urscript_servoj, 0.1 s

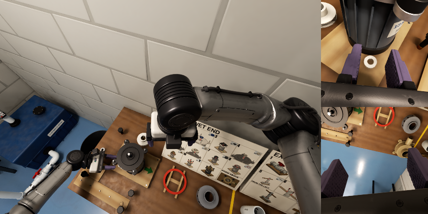R joints 78 19 -66 121 91 -113 100, 378 -32 490, 0 0 -100, 0 -100 0, 94. L joints 14 42 -42 75 120 -61 73, 409 237 87, 3 -91 -42, -100 -3 0, 40. Torso joints 520. Base. Camera 230 -1 876, 54 -1 -84, -2 -100 0
servoj([1.3659, 0.3400, -1.1526, 2.1174, 1.5825, -1.9686, 1.7384]) # right
rq_move(0) # right
servoj([0.2371, 0.7384, -0.7320, 1.3165, 2.1017, -1.0659, 1.2685]) # left
rq_move(148) # left
set_torso([0.520])
set_base([0.000, 0.000, 0.0000])

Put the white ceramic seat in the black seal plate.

servoj([0.2385, 0.6926, -0.7348, 1.2509, 2.1000, -1.0722, 1.2355]) # left
set_base([0.000, 0.000, -0.0001])
